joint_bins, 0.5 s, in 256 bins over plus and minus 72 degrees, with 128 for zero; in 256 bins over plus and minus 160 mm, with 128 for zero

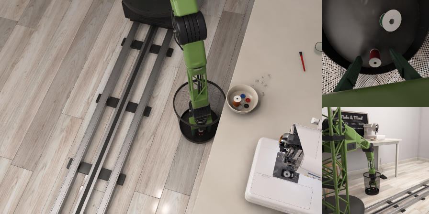R joints 1 106 59 -1 9 1, 898 -15 24, 10 0 -99, 2 100 0, 75. Torso joints 552. Base. Camera 1718 -279 2062, -45 4 -89, 25 97 -8

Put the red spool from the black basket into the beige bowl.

128 128 128 129 128 126 66 128 128 128 128
